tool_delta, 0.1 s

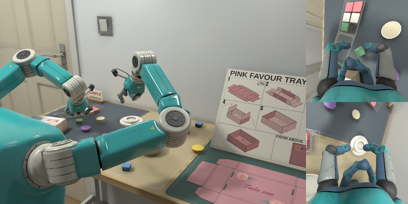R -103 402 1115, -32 83 47, 83 0 56, 43, tips 0 -28 123, 28 0 123, 0 28 123, 17 0 79. L -329 489 1185, -14 76 63, 98 0 21, 43, tips 0 28 123, 28 0 123, 0 -29 123, 17 0 79. Base. Camera 540, -1 35 94, 100 2 0

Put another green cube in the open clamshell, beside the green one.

R500500500500500500501t500500500i500500501m500500500r500500500 L489496514500500500501t500500500i500500500m500500500r500500500
